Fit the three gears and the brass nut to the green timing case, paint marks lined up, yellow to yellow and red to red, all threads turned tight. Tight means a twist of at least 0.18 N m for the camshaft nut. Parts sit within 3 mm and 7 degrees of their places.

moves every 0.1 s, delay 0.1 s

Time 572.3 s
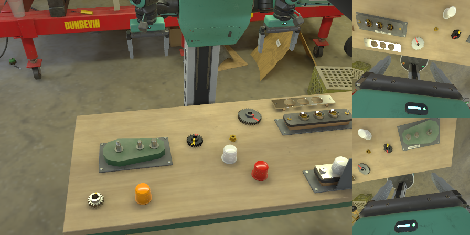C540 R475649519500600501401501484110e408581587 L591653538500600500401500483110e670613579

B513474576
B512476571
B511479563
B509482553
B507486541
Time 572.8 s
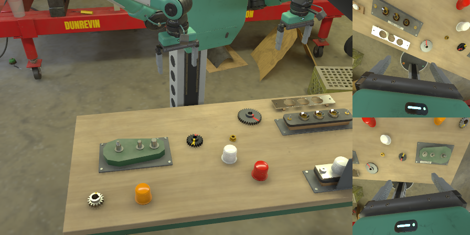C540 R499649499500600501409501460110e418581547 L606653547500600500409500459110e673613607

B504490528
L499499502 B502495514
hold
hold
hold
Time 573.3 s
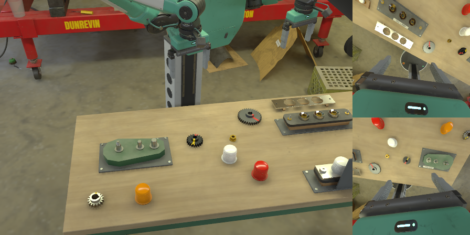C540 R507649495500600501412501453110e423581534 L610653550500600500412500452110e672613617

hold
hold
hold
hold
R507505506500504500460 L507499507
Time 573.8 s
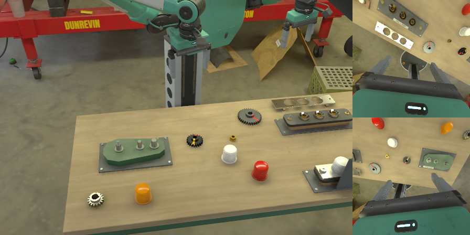C540 R507649495500600501412501453110e423581534 L610653550500600500412500453110e672613617

R515512511500509500460 L515499512
R525520516500515500460e521495489 L525500519
R532525520500519500471e523505479 L531500523
R537531524500522500500e526515468 L531499523
R539534526500524500500e529522463 L527499520
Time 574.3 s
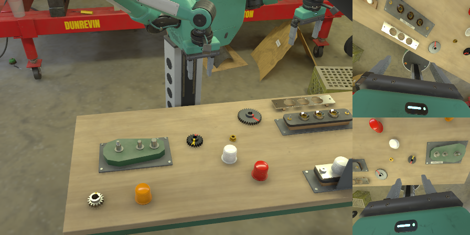C540 R518659502500600501403500475056e431580530 L621653558500600500412500452110e676616627

R541535526499526499500e535522464 L523499517
R541535525499526499500e540520468 L519499515
R542535527500526499500e547515473 L514499512
R541534526500525499500e549515476 L509499509
R535529523500522499500e542522477 L504499505
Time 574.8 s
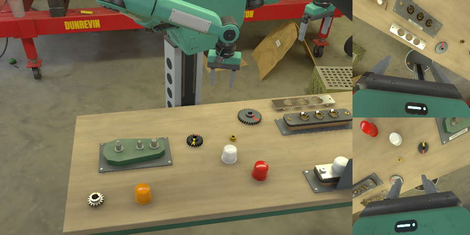C540 R539677515499600501402499521056e450589513 L631653566500600500412500453110e680620640

R529525519500518499500e530540472
R524522516500516499500e522560468
R515516510500511499500e513553475
R506507504500505499500e506526489 L499499500
Re500507497
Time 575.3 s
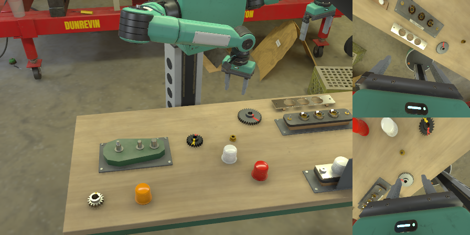C540 R552689523500600501412500547056e465609500 L632653566500600500412500453110e680620642

hold
R499499502500500500500
hold
R499499500
hold
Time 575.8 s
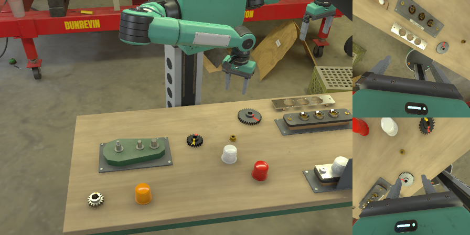C540 R553688523500600500412500547056e466611500 L632653566500600500412500452110e680620642

R498499501 L498498501
R497498501 L497498502
hold
hold
hold
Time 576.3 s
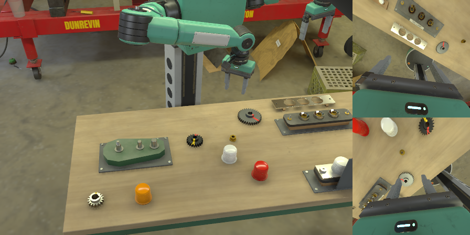C540 R552688523500600500412500547056e465610500 L632653567500600500412500453110e680620642

B500500502
B499502512
B497504527
B494506543
B493507556
B492508565
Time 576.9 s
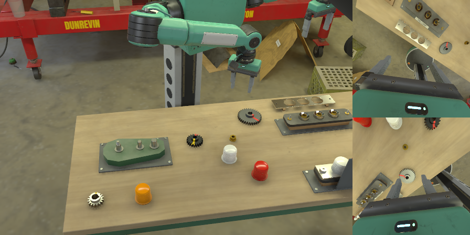C540 R561688527500600501409500541056e475610498 L637653576500600500416500446110e680620655

B491509571
B491509572
B491508570
B492508564
B493507554
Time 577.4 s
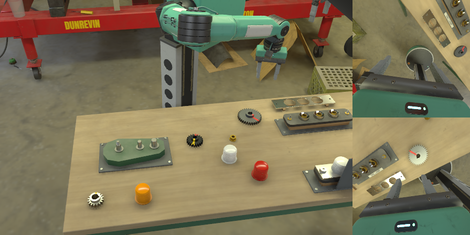C540 R589688547500600500401500517056e513610497 L650653613500600500431500427110e673620700

B495505539
B497503524
hold
hold
hold
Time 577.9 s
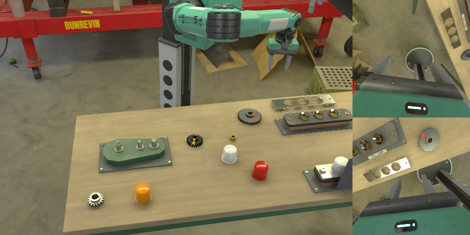C540 R600688560500600500400500504056e532610501 L653653633500600500441499419110e665620722

hold
hold
R494503497500506500500e496494501
R488508490500513500500e489489500
R481513484500521500500e482491497
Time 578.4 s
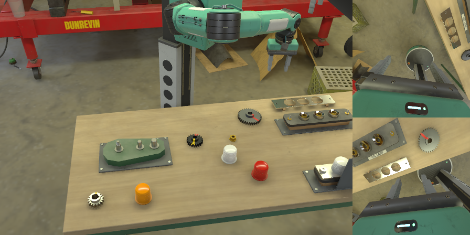C540 R600689559500600500400500507056e531609501 L653653633500600500441500419110e665620721

R476517480500527500500e478489498
R472520477500531500500e474493496
R470521475500534499500e469502492
R470522475500535499500e468510489
R471522476500533500500e472510491
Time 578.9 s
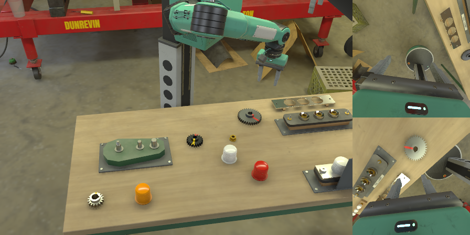C540 R588698548500600501416500554056e518606498 L653653633500600500441500419110e665620721

R474524479500529501500e481502497
R479526483499524500500e489500499
R485526489499517500500
R491524494500510500500
R495520496500505500500
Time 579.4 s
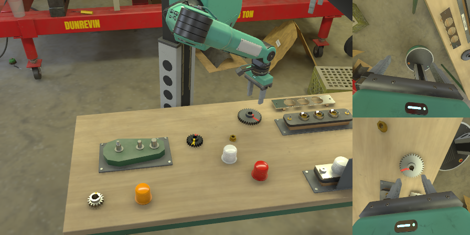C540 R576711538500600500450500587056e508609496 L653653633500600500441500419110e665620721

R498515498
R499509501
R499505501
R499502501
R499501500
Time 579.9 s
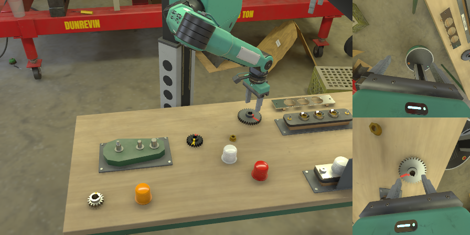C540 R575719537500600500454500589056e510612495 L653653632500600500441500419110e665620721

hold
R499500501
hold
hold
hold
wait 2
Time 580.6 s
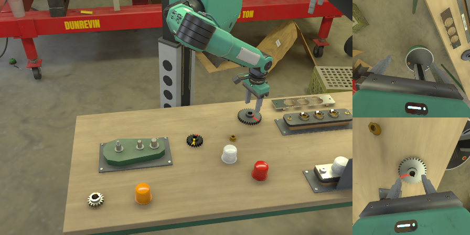C540 R575719537500600500454500589056e510612495 L653653633500600500441500419110e665620721

R500500501
hold
hold
hold
R498506501
R497513502
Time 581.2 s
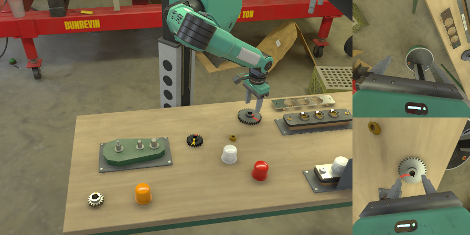C540 R575719537500600500454500589056e511612495 L653653633500600500441500419110e665620721

R496519502
R497520502
R498517502
R499512501
R499507500
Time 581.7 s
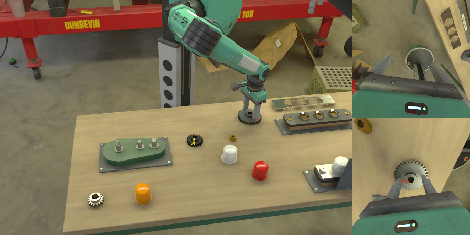C540 R574729538500600500454500589056e515616494 L653653632500600500441500419110e665620721

R499503500
Re505498502
R499500501
hold
hold
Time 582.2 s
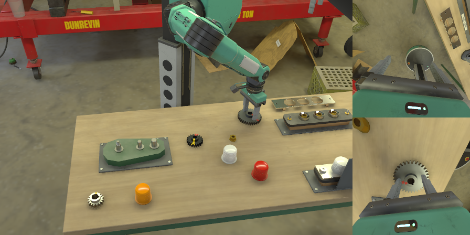C540 R574730538500600500454500589056e517617494 L653653633500600500441500419110e665620721

hold
R499499500500500500460
R499499500500500500460
R499499500500500500460
R499500501500500500465
hold
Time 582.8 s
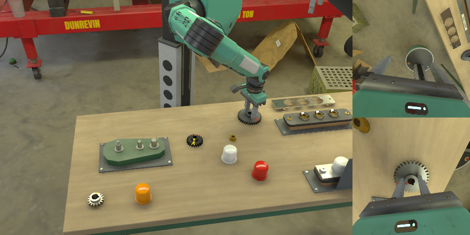C540 R574730538500600500454500589036e517617494 L653653633500600500441500419110e665620721

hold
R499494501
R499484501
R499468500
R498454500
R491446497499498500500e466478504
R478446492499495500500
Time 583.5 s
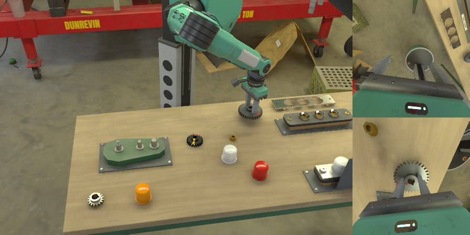C540 R574720538500600501454499589036e511610496 L653653632500600500441500419110e665620721

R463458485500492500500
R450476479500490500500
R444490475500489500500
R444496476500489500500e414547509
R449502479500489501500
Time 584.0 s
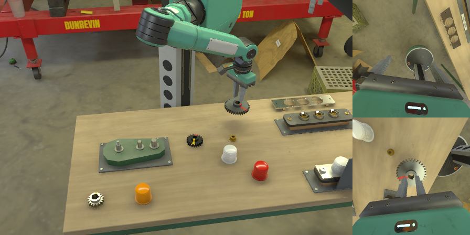C540 R555703530501600500442500581012e475612497 L653653633500600500441500419110e665620721

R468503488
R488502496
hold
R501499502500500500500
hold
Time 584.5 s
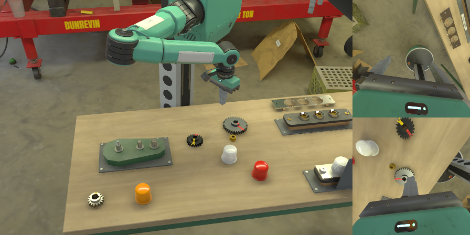C540 R542703524500600500434500575000e454628501 L653653632500600500441500419110e665620721

hold
R509502500500505500540
R522507500500510500540
R532515500500513500540
R534522501500514500531
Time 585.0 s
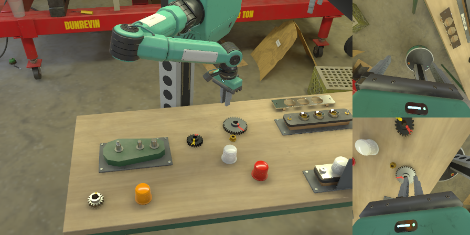C540 R546705524501600501439500580025e460622499 L653653632500600500441500419110e665620721

R526525501500512500500
R516526500500508500500
R507522500
R501517500499501499500e516500497
R499511500e513495500
